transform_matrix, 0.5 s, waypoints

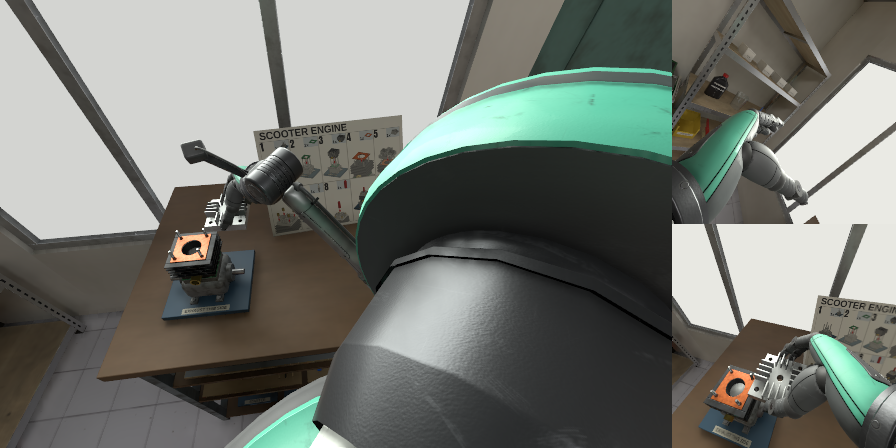R 454 -262 254, 42 36 -83, 67 -74 1, 69, tips 15 5 125, 24 89 126, 6 90 125, -10 43 56, -22 42 51. L 403 387 519, 63 -77 -10, -78 -61 -14, 96, tips 15 12 123, 21 -106 124, 4 -106 125, -13 -107 122, -28 -104 102. Base. Head -54 48. Camera 48 -64 644, 39 -55 -74, -81 -58 0
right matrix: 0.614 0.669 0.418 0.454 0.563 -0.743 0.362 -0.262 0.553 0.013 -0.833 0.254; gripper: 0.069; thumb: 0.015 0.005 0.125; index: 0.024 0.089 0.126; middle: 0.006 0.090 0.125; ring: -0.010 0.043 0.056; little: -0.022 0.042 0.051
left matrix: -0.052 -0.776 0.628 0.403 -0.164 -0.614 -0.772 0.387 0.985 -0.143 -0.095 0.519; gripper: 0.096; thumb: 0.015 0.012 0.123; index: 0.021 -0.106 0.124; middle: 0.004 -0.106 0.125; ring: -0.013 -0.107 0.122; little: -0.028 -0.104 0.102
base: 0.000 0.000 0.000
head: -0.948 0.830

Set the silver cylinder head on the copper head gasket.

right matrix: 0.604 0.668 0.434 0.462 0.553 -0.744 0.375 -0.253 0.573 0.014 -0.819 0.247; gripper: 0.055; thumb: 0.017 0.035 0.121; index: 0.023 0.076 0.126; middle: 0.006 0.073 0.122; little: -0.021 0.041 0.051
left matrix: -0.051 -0.775 0.630 0.402 -0.164 -0.615 -0.771 0.387 0.985 -0.143 -0.096 0.520
